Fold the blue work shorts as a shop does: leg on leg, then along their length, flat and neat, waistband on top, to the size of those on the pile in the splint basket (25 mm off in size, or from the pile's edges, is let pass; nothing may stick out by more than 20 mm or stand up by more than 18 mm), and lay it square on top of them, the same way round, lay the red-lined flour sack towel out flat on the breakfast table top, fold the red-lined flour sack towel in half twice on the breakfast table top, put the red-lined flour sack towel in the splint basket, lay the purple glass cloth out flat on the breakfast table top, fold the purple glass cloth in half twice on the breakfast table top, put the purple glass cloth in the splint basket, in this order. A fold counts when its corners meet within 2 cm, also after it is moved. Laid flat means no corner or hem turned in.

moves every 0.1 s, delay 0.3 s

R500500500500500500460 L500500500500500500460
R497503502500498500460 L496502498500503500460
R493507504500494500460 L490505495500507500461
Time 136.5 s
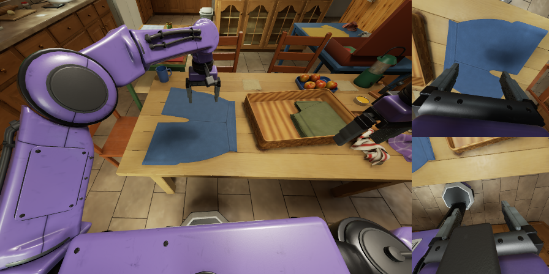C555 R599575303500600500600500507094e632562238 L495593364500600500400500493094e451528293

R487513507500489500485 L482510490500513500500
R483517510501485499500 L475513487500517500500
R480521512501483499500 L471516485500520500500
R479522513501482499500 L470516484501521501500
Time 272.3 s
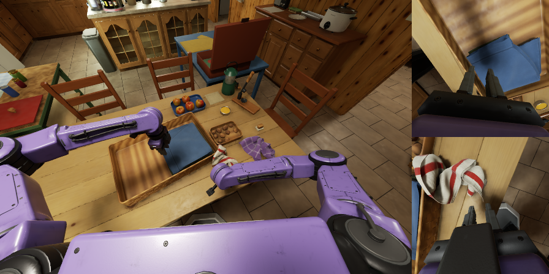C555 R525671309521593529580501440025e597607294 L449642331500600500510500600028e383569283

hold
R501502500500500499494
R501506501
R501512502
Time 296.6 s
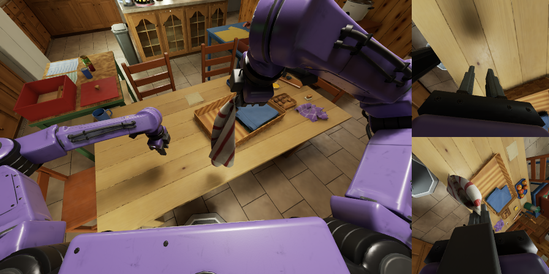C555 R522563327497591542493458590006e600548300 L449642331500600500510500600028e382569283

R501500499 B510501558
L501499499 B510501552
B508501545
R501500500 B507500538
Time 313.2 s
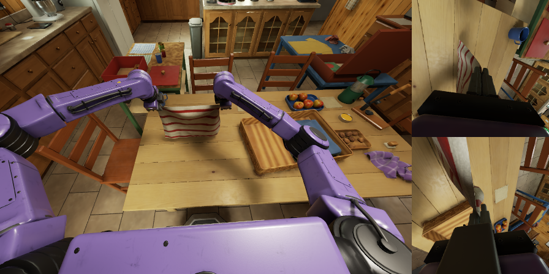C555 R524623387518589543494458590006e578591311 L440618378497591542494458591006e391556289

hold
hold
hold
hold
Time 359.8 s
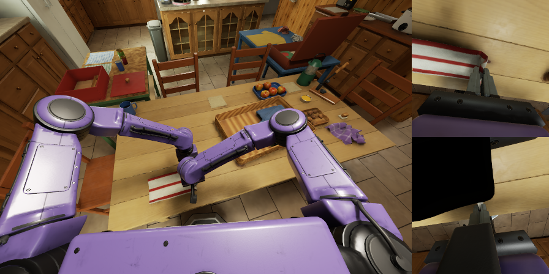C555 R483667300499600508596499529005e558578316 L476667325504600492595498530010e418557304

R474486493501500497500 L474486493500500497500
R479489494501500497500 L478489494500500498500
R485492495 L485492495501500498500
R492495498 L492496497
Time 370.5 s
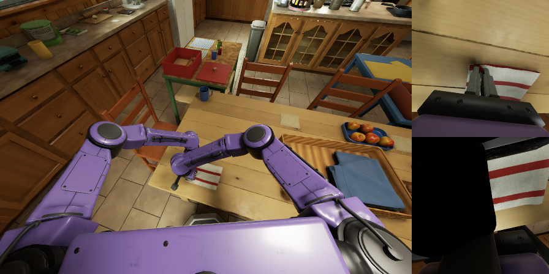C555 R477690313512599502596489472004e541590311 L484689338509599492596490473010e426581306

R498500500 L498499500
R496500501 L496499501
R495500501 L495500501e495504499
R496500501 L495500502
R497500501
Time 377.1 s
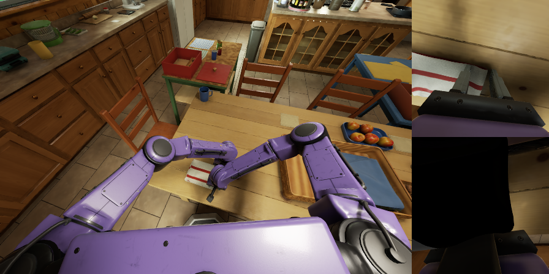C555 R510693304493599508596508473045e579587312 L519693328491600497596508472043e461591300

R496502501 L495502501
R494502502500500501492 L493502502500500500492
R493502502500500500492 L492502502
R493502502500500500492 L492502503500500501492
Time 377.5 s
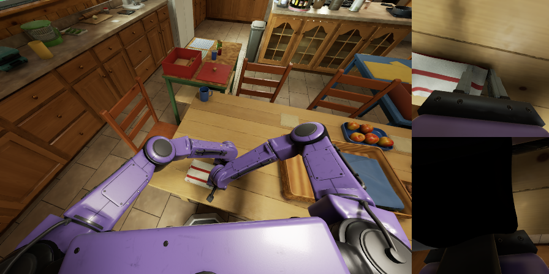C555 R510693304493599508596509473037e579587312 L519693328491600498596508472036e461591300

R494502502500500499492 L492502503
R495502502499500500492 L494502502500500501492
R496503501499500500492 L494502502
R497503501500500500493 L497502501500500500495
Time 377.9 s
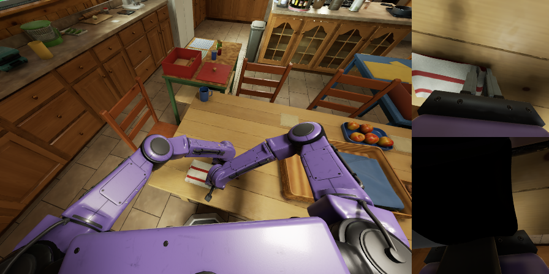C555 R508693305493599508596509473021e578587312 L517693329491600498596508472020e459590301

R499503501500500500494
L498502501500500500496
hold
R500503501500500499500 L498502501500499500496
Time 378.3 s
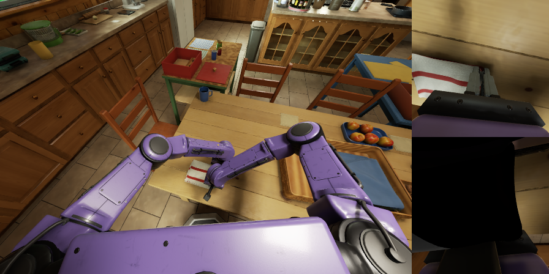C555 R506693305493599508596509473011e576587312 L515693329490600498596509472011e458590302

R500503500500500499496
hold
hold
R499496501501500502500 L498495501500501503500
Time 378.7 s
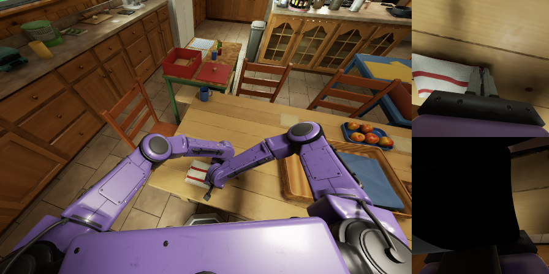C555 R507693305493599507596509473011e577587312 L515693329491600498596508472009e458589302

R498487501502500505500 L497487502501501506500
R494477502503500507500 L494476503501501508497
R491469503503499508492e516487498 L491469503501500508497
R486466504503499507500e512487499 L487465503501500508500
R483466504503499507497 L483466504501500507497
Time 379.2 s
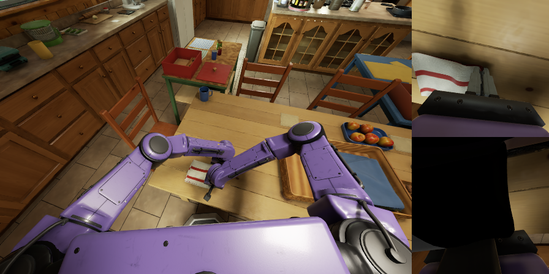C555 R507691305491599508596511473011e578586312 L515691329488599498595511472008e459588302

R481468505502500504500 L481468505500500505500
R481469505 L480469506e481478508
R479470506501500498500 L480470506498500500500e474477507
R479471506500500497496e486487506 L478471507498500498500e470479507
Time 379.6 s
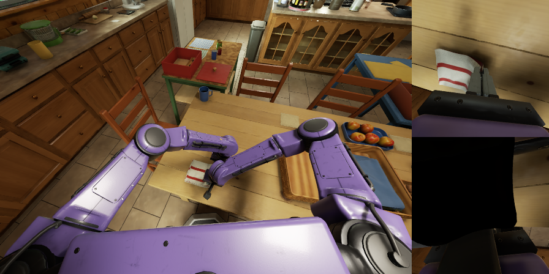C555 R502680306482598512595521475010e582581312 L511680330479598500594520472007e458579304

R477472506500500496500e475482507 L478472506497500497500
R478473506500501495500 L478473506497500496500
R478473506500500494500 L480472506498500495500
R479473506499501494500 L481473506498499494500
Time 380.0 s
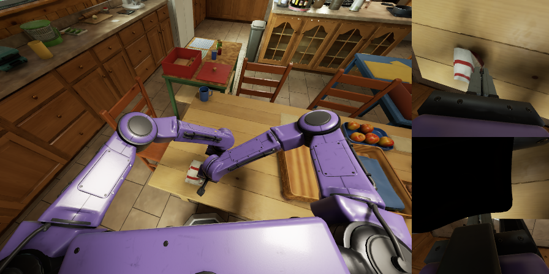C555 R495669308482597513595521475010e578576313 L504669332478597499594521472007e450571306

R479472506498500493500 L481472505498499493500e465485499
R480471506497500493500 L481472506497499493500
R483472504498498493500 L480472505498497493500
R486471502498496494500 L480472504498495494500
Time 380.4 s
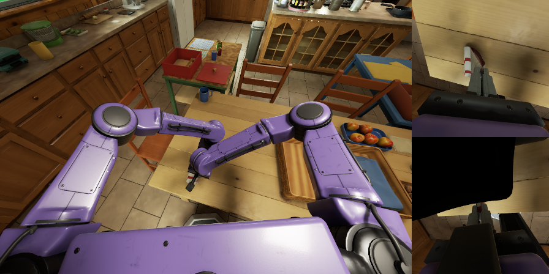C555 R488661310488598513596515474010e569570316 L496661334484599496595515472007e439564307

R488472499499493495500e486486499 L479472502498492495500
R491473497499490495500e488487498 L478473500498489496500
R493475495499488496500e491489498 L478475499499487496497
R494479495499487497500e494491498 L479479497499486497500
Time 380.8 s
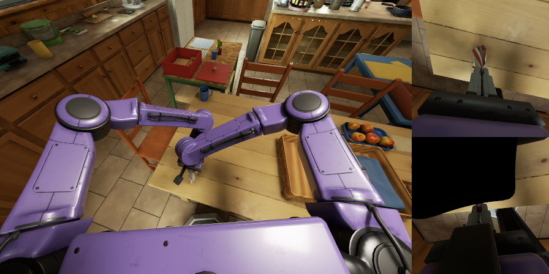C555 R482649311496599510597506476010e560561315 L490650336492600494596506474007e427557305

R495481496499486498500e498495499 L480481498500486498500
R496485497500485499500 L481484498500485500500
R497487498500485500500 L483487499500485500497
R498488498500485500500 L484488498499485500500
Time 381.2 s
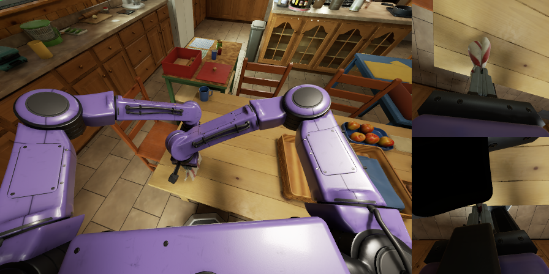C555 R479640310500600509599501488010e557557315 L482641336499600492599500488003e416552302

R498489499500486500500 L485490499499485500500
R498490499500486500500e502501500 L485491498500485501500
R498491499500486500500e504504501 L485491498500485501500
R498492499500485500500 L486491498500485500500e487494491
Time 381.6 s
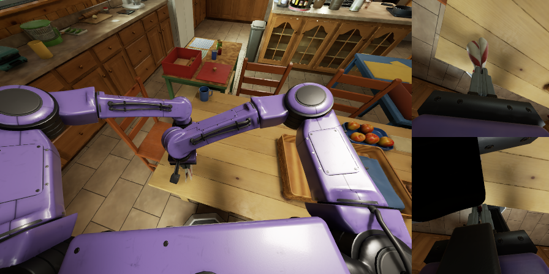C555 R477635310499600509600500507010e557556315 L476635335501600492600499506003e410547298

R498492500500485500500 L486492498500485500500e486495491
R498493500500485500500 L485493497500485500500
R497493500500486500500 L484493497500485501500
R497493500500486500500 L485493496500485500500
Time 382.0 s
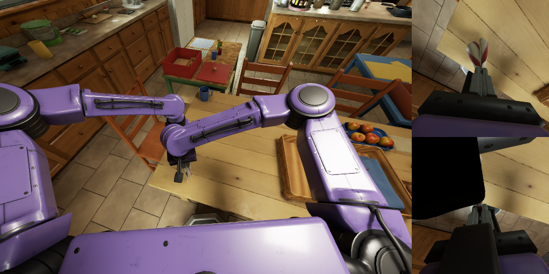C555 R477632309498600509597500524010e559557315 L471632334502600492597500523003e406544295

R497493500500486500500 L486493496500485500500
R498493501500485500500 L486494496500485500500
R498494502500485500500e502507501 L485494496500485501500
R497494503500486500500 L485495495500485501500
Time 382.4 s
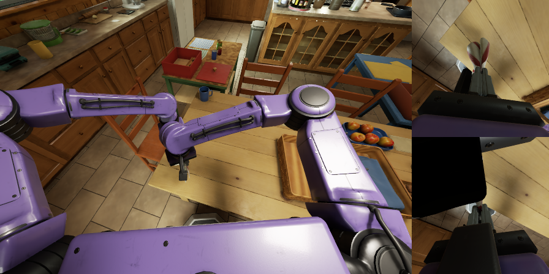C555 R476630309496600508591500541010e559558315 L466630333504600492591500541003e401542291

R496495503500486500500 L485494495500486500500
R496495502500486500500 L485495494500486500500
R496496501500485500500 L486495494499486500500
R496496502500485500500 L485496494499485500500
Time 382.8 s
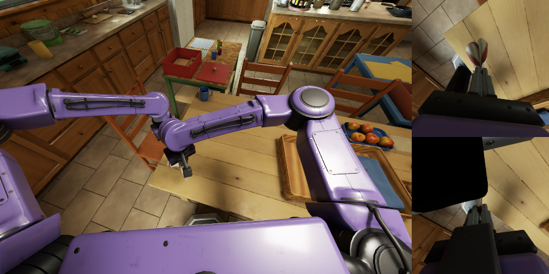C555 R475627310495600507582500557010e560559315 L460628331505600493583500556003e397539287

R495496503500485500500e498508501 L486496494500485500500
R495496503500486500500 L486496494500485500500
R495497502500489500500 L488497495500488501500e490499489
R496498501500492500500 L491498496500492501500e493500493
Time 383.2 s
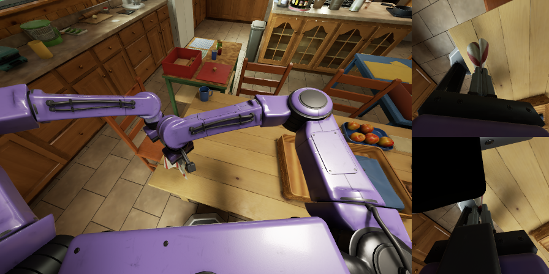C555 R473626311494600506571500570010e560560316 L455626329507600494572500570003e394537283

R498499501 L495499497500496501500
L498499499500498500500
L500500500
hold
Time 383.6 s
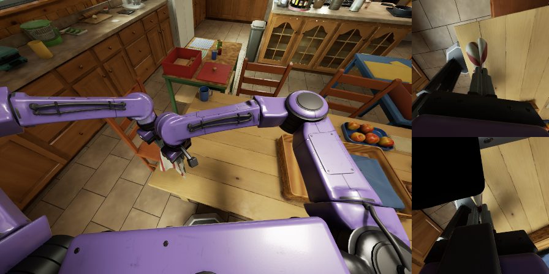C555 R472625312493600505560500580010e559562316 L451625327507600495560500580003e390536279

hold
hold
hold
hold
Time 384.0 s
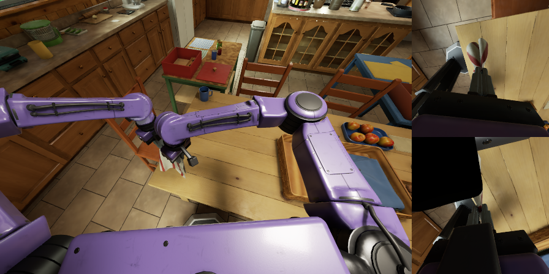C555 R471625312493600505559500581010e559563316 L450625327507600495559500581003e389536278

hold
hold
R498497496500501500500 L499497497500502500500
R496493492500503500500 L498493494500504500500
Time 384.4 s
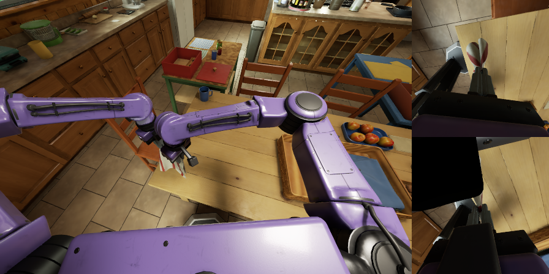C555 R471625312493600505559500581010e559563316 L451625327507600495559500581003e390536278

R493489486500506500500 L497488491500506500500
R492486483500508499500 L496486488500507500500
R491485482500509499500 L496485487500508500500
R491484482500508500500e487484496 L496484487500509500500
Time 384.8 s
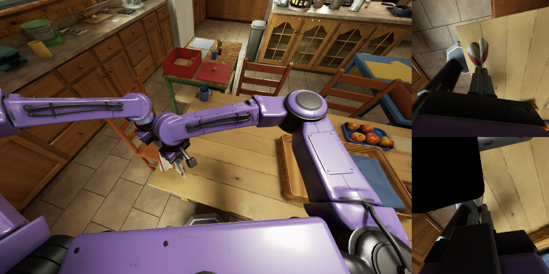C555 R470623310493600505561500580010e558562315 L450624326507600495561500579003e389536277

R491484482500508500500e488486496 L497484487500509500500
R491484482500508500500e488487496 L497484487500509500500
R491484482500509500500 L497484487500508500500
R491485482499509500500 L496485488500508500500
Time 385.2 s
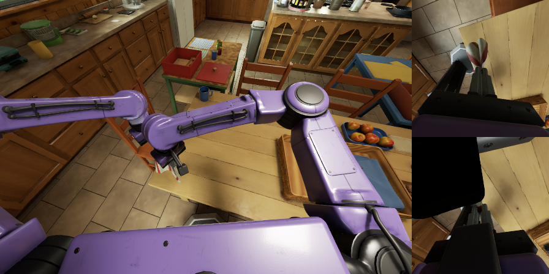C555 R468619305494600506568500574010e554555314 L449619322507600495568499574003e386535273

R493487485499507500500 L497488489499506500500
R495491489499505500500 L498491492499505500500
R497495495
R499498498
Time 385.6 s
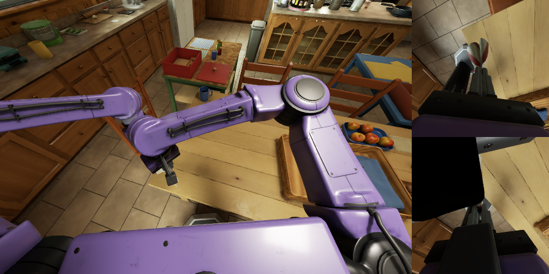C555 R464613298495600507576500565010e549550313 L448613317506600494576499565003e383534269

hold
L500500500
hold
R500500500501500500500
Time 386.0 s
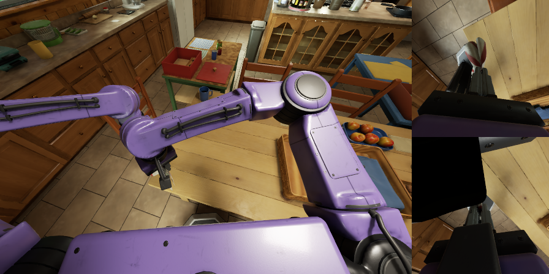C555 R463611296495600506578500563010e547547311 L447611316506600493578500563003e383534267

B500500498
B500500493
B500500485
B500500477
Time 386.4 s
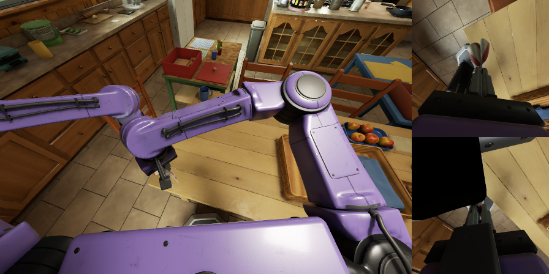C555 R463611296495600507578500563010e548547311 L447611316506600493578500563003e383534267

B500500469
R502500500 B500500462
B500500455
L501500500 B500500450
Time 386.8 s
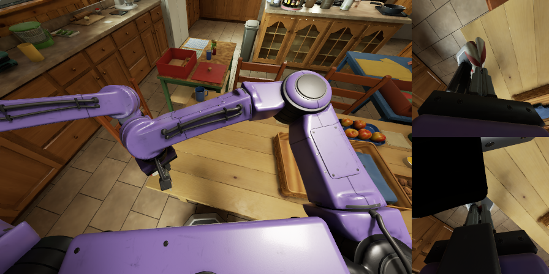C555 R463611296495600507578500563010e548547311 L447611316506600493578500563003e383534267

B500500444
B500500438
L501500501500501500500 B500500431
B500500427
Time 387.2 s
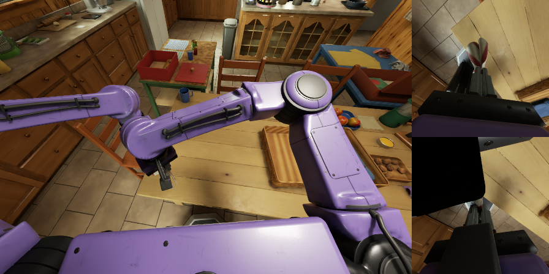C555 R463611296495600507578500563010e546547312 L447611316506600493578500563003e382534265

B500500422
L501499500 B500500419
B500500415
B500500413
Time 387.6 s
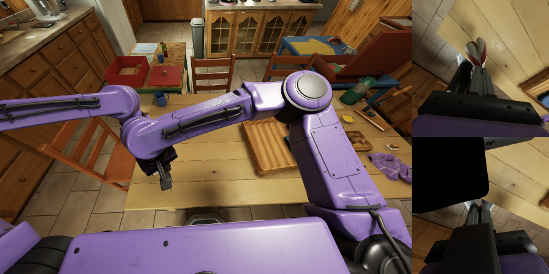C555 R463611296495600507578500563010e545547313 L448611316506600493578500563003e382534264

B500500410
R501499500 B500500409
L501500500 B500500408
B500500407
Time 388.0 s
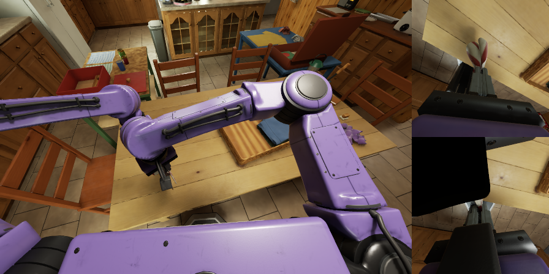C555 R463611296495600507578500563010e548547311 L448611316506600493578500563003e383534267

R501500499 B500500407
B500500408
B500500410
B500500412
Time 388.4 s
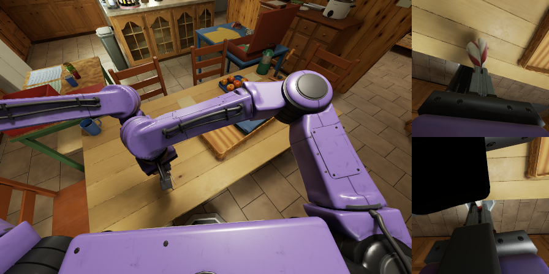C555 R464611296495600507578500563010e545547313 L448611316506600493578500563003e382534263

B500500415
B500500418
B500500422
B500500427
